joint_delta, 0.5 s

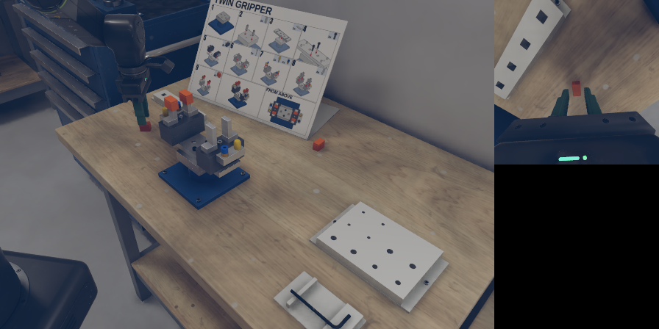R joints -4 59 70 0 50 85, 655 -20 842, 0 0 -100, -99 -16 0, 29. Torso joints 494. Base. Camera -166 -437 1386, 77 13 -63, 16 -99 -1

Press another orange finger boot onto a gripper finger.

R501507499500494503500
